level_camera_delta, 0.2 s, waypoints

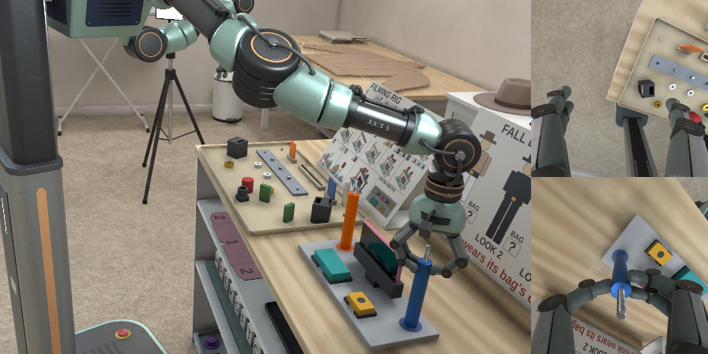R 315 513 790, 0 100 0, -88 0 48, 17, tips 0 -17 129, 12 17 131, -12 17 131. L -63 426 1668, 0 100 0, 60 0 -80, 126, tips 0 75 145, 12 -74 147, -12 -74 147. Base. Camera 643, 3 41 91, 100 -8 0

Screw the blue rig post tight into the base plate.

R501499499500546499485t500512493i500487493m500488494 L500500501500500501500 B500501500
